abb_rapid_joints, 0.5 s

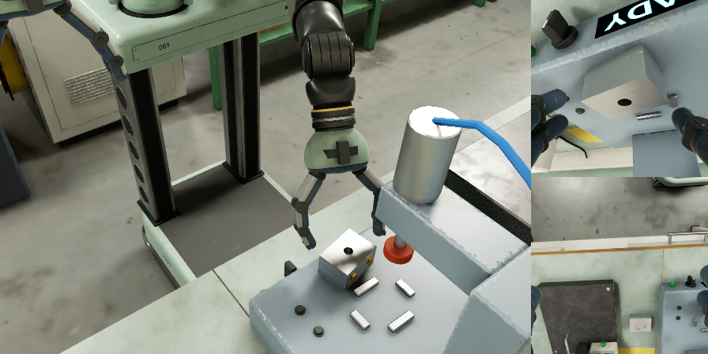R joints 36 116 181 0 -115 -126, 491 -488 377, 1 -1 -100, 0 100 -1, 126, tips 0 -75 146, 12 74 147, -12 74 147. L joints -32 88 189 -5 -54 -82, 694 -207 135, 52 -23 -82, 43 90 2, 86, tips 0 53 145, 12 -51 147, -12 -51 147. Torso joints 701. Camera 1018 -574 686, -60 42 -68, 58 82 0
T_ROB_R: MoveAbsJ [35.8,115.8,180.5,0.0,-115.2,-125.7], vmax, fine, tool0;
T_ROB_R: g_MoveTo 126.1;
T_ROB_R: Set_thumb [0.0,-74.9,145.6];
T_ROB_R: Set_index [11.5,73.6,146.7];
T_ROB_R: Set_middle [-11.5,73.6,146.7];
T_ROB_L: MoveAbsJ [-31.7,87.8,189.2,-5.3,-53.6,-82.2], vmax, fine, tool0;
T_ROB_L: g_MoveTo 86.5;
T_ROB_L: Set_thumb [0.0,52.5,145.3];
T_ROB_L: Set_index [11.5,-51.0,146.7];
T_ROB_L: Set_middle [-11.5,-51.2,146.6];
Set_torso [701.1];

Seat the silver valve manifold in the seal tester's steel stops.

T_ROB_L: MoveAbsJ [-41.5,86.4,205.6,-36.3,-62.6,-28.2], vmax, fine, tool0;
T_ROB_L: g_MoveTo 86.7;
T_ROB_L: Set_thumb [0.0,53.0,145.1];
T_ROB_L: Set_index [11.5,-51.2,146.7];
